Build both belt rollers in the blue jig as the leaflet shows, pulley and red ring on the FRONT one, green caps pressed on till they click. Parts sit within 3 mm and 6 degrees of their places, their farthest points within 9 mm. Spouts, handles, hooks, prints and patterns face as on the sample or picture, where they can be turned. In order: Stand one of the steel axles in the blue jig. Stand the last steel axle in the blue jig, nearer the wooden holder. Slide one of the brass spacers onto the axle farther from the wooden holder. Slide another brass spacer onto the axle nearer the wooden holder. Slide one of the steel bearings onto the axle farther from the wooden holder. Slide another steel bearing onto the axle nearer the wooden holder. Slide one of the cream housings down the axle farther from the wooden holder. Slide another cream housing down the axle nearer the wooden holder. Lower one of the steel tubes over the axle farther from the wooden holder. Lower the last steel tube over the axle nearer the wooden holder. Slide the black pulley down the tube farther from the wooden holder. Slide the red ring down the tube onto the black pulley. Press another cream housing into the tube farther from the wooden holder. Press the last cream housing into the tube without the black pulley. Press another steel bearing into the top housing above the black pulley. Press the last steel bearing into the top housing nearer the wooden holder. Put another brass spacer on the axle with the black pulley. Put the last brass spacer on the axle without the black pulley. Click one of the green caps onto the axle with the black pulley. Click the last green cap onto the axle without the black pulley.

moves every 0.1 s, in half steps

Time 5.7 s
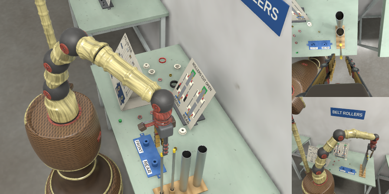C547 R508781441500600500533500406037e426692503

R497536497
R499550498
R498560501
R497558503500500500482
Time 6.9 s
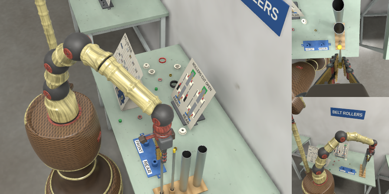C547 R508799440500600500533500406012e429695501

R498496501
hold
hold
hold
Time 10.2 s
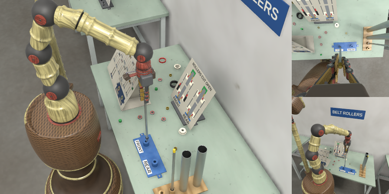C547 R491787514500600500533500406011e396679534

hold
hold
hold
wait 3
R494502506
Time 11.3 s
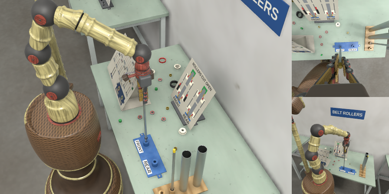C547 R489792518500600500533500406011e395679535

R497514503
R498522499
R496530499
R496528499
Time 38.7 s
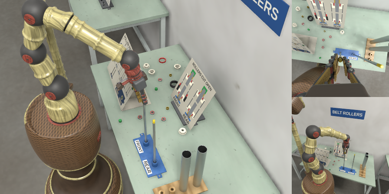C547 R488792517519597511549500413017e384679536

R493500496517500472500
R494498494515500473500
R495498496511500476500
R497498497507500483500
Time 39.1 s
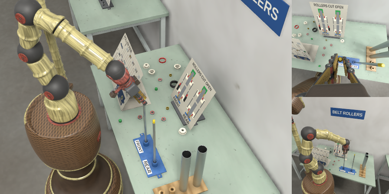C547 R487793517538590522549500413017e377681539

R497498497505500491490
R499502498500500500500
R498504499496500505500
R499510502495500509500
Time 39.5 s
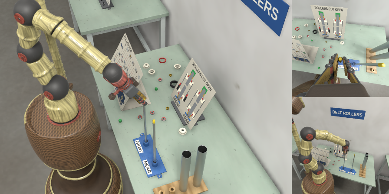C547 R487793517541589522549500413017e377681539

R500518500495500511500
R498540499e532498485
R496562499e539502483
R496586499e551510478
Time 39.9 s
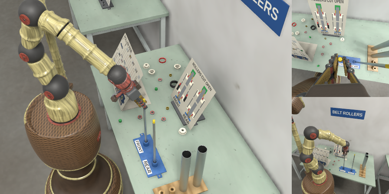C547 R488802517535591520549500413016e383681536

R496600499e563516473
R496606499e571522472
R496606499
R496608499
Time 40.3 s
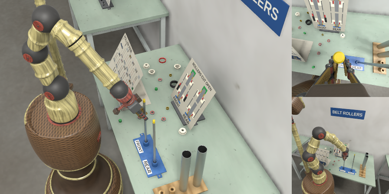C547 R488825517535591520549500413016e397685530

R496606499
R496606499
R496606499
R498606499
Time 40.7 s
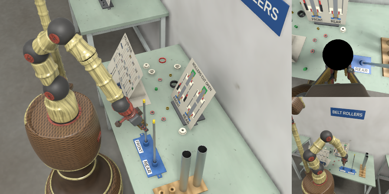C547 R488848517535591520549500413016e411697525

R499602498
R498586499
R496568499498502499500
R499544497
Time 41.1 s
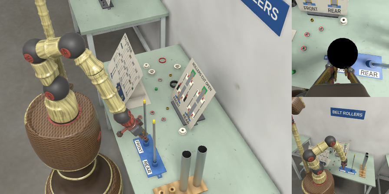C547 R487868517535591520549500413016e418712522

R499526497
R499512496
R499504496
hold
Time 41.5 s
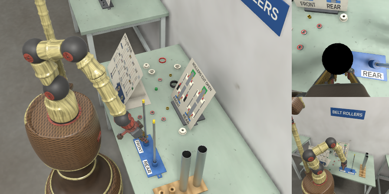C547 R487872517535591520549500413016e419716521

hold
R499498496500500500512
hold
hold
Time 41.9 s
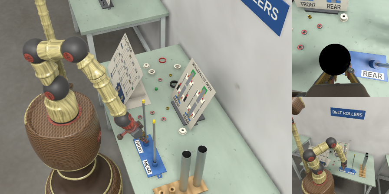C547 R487872517535591521549501413018e419716521

hold
hold
hold
hold
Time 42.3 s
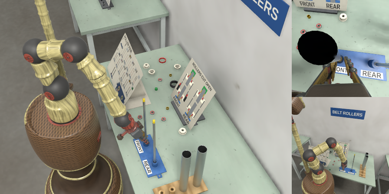C547 R488872517535591520549500413028e419716521

hold
hold
R490488497
R480476490
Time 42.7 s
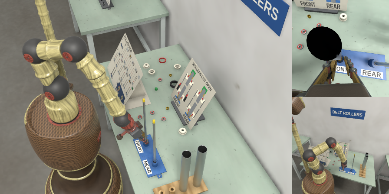C547 R486871516535591520549500413028e419715521

R462458482
R448442480500500500510
R444424497
R449414524
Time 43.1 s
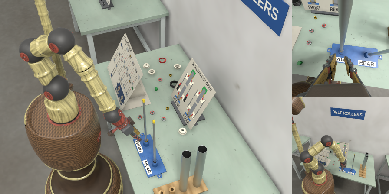C547 R476858515536591520549500413028e408706523

R465414552499500504500
R486422573498502506500
R511438585495504509500
R532454592494504513500
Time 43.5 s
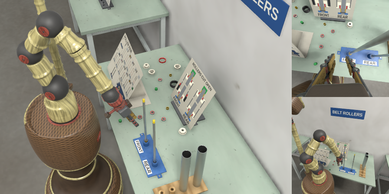C547 R474844527533593516547499412038e398691532

R548474590495504515500
R554488584497506516500e578480524
R557500580496506513500
R559504579496506513500
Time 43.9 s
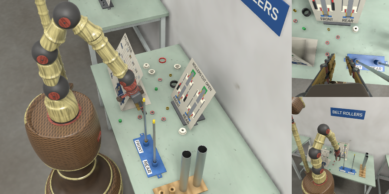C547 R486842547522597510543499410038e414685538

R564514578496506513500
R570522578496508513500
R568532578495508515500
R567540575495506515500
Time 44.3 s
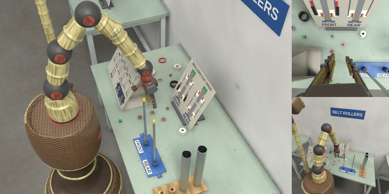C547 R499847562512599505538500408038e434691548

R564546572496506513500
R560552569496506513500
R559558566496506511500
R558564564500504506500
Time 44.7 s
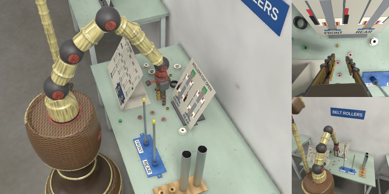C547 R515860579501600499533499406038e452705559

R547562550501502502500
R533554535
R519536519
R508518507
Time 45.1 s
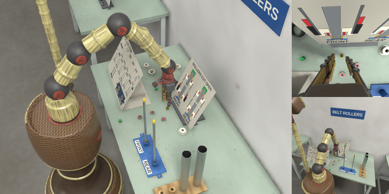C547 R522871586499600500533500406038e462717565

R502504501
hold
hold
R499504496
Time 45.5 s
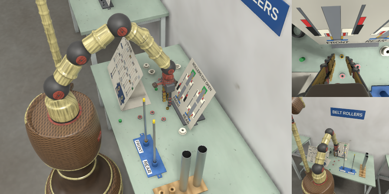C547 R522872586500600500533500406038e462718565

R499516491
R499532489
R499540491500500500487
R497536495
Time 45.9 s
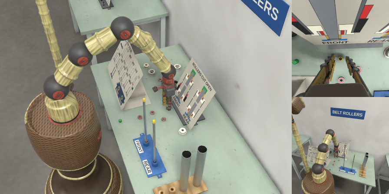C547 R522880584499600500533500406038e466722565

R499522498
R499508498
hold
hold
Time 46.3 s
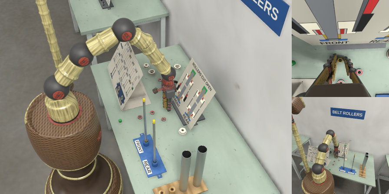C547 R523882584500600500533500406025e467725566

R498496499500500500488
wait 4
R498496499500500500496
hold
hold
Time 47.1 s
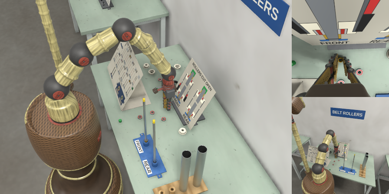C547 R523882584500600500533500406017e467725566

R499484498
R497466497
R497438491
R493416481
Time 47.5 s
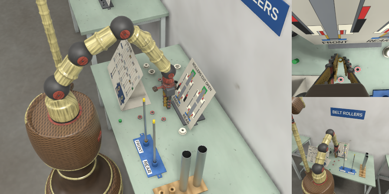C547 R522876583500600500533500406017e464720564

R493400469
R491396455
R489398448
R488400444
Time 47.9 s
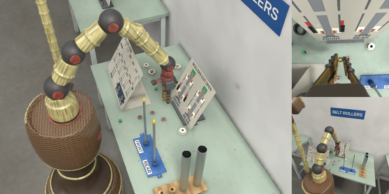C547 R521855575500600500533500406017e453706557

R489400442
R490400438
R488402438
R486404435
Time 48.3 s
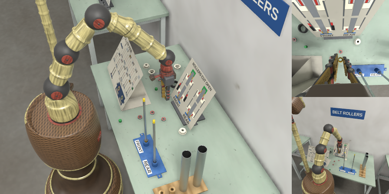C547 R519834563500600500533500406017e441695548

R489404434
R487404433
R487408433
R488408431
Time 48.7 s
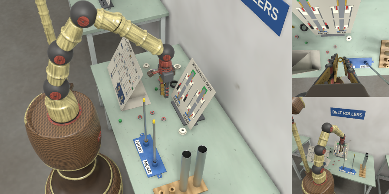C547 R516815549500600500533500406017e429687541

R486408429
R485410426
R486412424
R484414422
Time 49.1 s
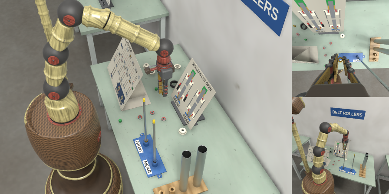C547 R514796534500600500533500406017e418682536

R485416418
R485422414
R482430409
R481438404
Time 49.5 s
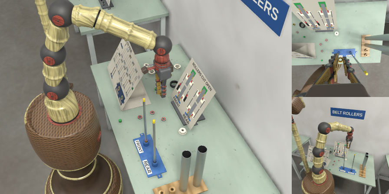C547 R511780516500600501533500406017e411679532

R479454397
R479472393
R479498399
R481520413498500499500
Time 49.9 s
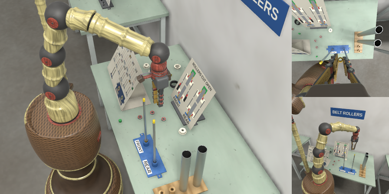C547 R506774495500600501533501406017e410679527

R485528441
R490524470
R495512488
hold
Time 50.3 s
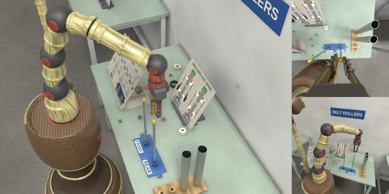C547 R505779486500600500533500406017e411680525

R497498501
hold
hold
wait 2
R499496502
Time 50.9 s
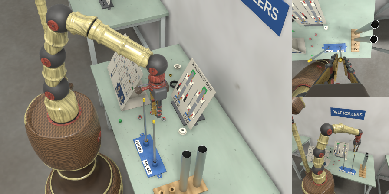C547 R505780487500600500533500406017e411680525

hold
hold
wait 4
R492504498
R485512493
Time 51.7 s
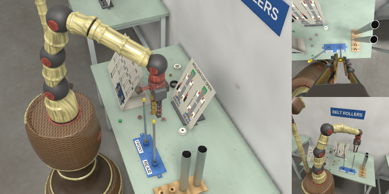C547 R504780487500600500533500406017e411680525

R478520491
R476524490
R481522492
R491516495
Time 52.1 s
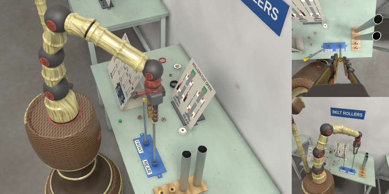C547 R500785485500600500533500406017e410680524

R496512499
R498510499
R497506501
hold
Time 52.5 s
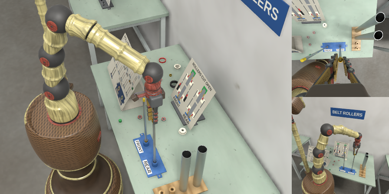C547 R500788485500600500533500406017e411680524

hold
hold
R498506499
R498516499
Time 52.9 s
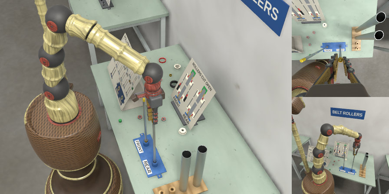C547 R500789485500600500533500406017e411680524

R498516499501500496500
R496510499502500492500
R494504500505500485500
R494502500506500479500
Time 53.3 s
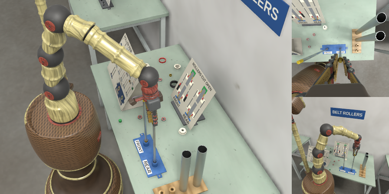C547 R500792485508600503533500406017e409680524

R492500498510500474500
R494500498512500468500
R494502498512500468500
R492502498510500468500
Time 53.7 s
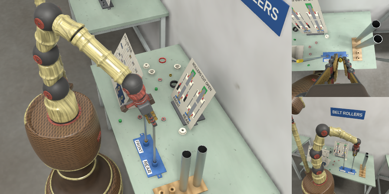C547 R499793485530595511533500406017e401678525

R495500496509500471500
R494498498508500475500
R496498499505500483500
R496500499503500490490
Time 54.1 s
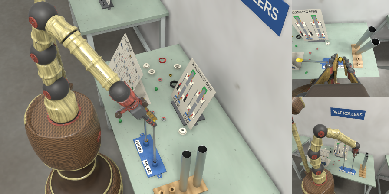C547 R498793484545588515533500406017e396678526

R498502499500500500500
R499504502498500506500
R501508503497500510500
R499518502496500511500
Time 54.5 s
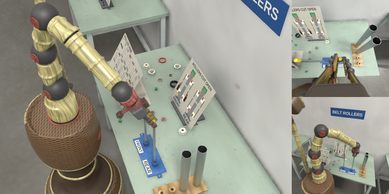C547 R499795484541590514533500406017e397678526

R498540501
R498562501
R498586501
R496600499
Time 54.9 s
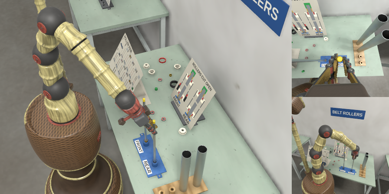C547 R499811484538591514533501406016e404681521

R498606499498500499500e563526459
R498606501e567532458
R498606501e566540455
R495608503e569548454
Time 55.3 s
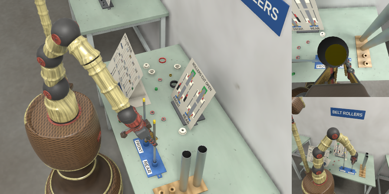C547 R499834484538591514533500406016e417687512

R496606501
R496606501
R496606501
R498602501
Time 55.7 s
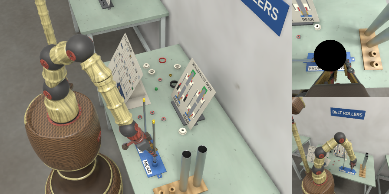C547 R499858485538591514533500406016e430700504

R498586501
R498566501
R498544501
R498526501
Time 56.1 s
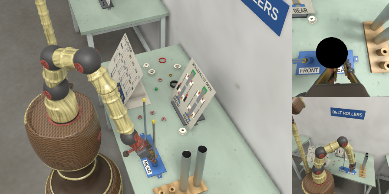C547 R499871485539591514533500406016e435712500

R498512499
R500504500
hold
hold
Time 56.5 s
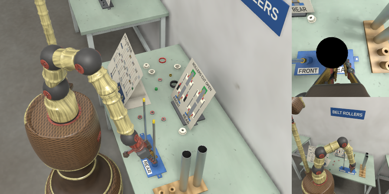C547 R499872485539591514533500406016e436714499

R497502501500500500512
hold
hold
hold
hold
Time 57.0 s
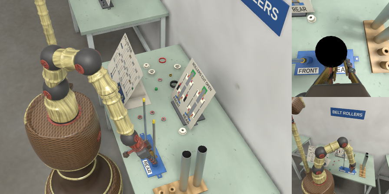C547 R499872485539591514533500406024e436714499

R500500500
hold
hold
hold
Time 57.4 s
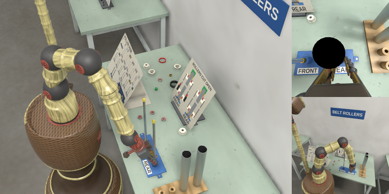C547 R499872484538591514533500406028e436714499

hold
R490490499
R478480495
R461462490
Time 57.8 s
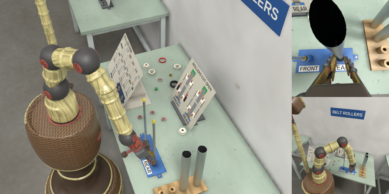C547 R496870484538591514533500406028e434712499

R446448492500500500520
R434440509
R431440535499500504500
R436444560498498508500
